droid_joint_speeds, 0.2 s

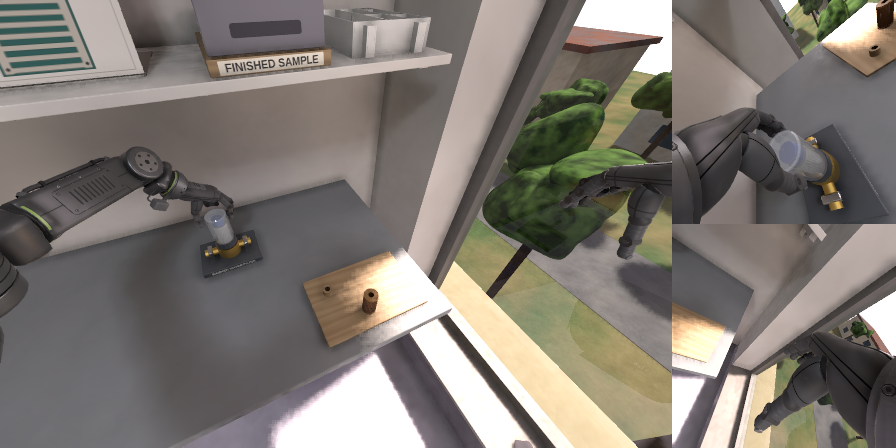R joints 35 128 -24 129 110 -48 24, 372 -381 1163, 0 0 -100, 100 0 0, 81, tips 13 -10 103, 18 89 104, 3 90 105, -11 90 102, -24 88 86. L joints 86 44 -95 57 120 -58 -53, 643 274 962, -1 1 -100, -55 84 2, 57, tips 12 -4 105, 20 -75 105, 5 -74 105, -9 -34 50, -18 -33 45. Torso joints 737. Base. Camera 136 -5 1412, 72 -4 -69, -6 -100 0

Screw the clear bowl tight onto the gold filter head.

[-0.01, 0.00, 0.00, -0.01, 0.00, 0.01, -0.01, 0.00, 0.000, 0.000, 0.000, 0.000, 0.000, 0.000, 0.000, 0.000, 0.000, 0.000, 0.000, 0.000, 0.000, 0.000, 0.000, 0.66, 0.20, -1.04, 1.03, -1.58, 0.97, 3.40, 0.24, 0.000, 0.000, 0.000, 0.000, 0.000, 0.000, 0.000, 0.000, 0.000, 0.000, 0.000, 0.000, 0.000, 0.003, 0.010, 0.001, 0.000, 0.000, 0.00]
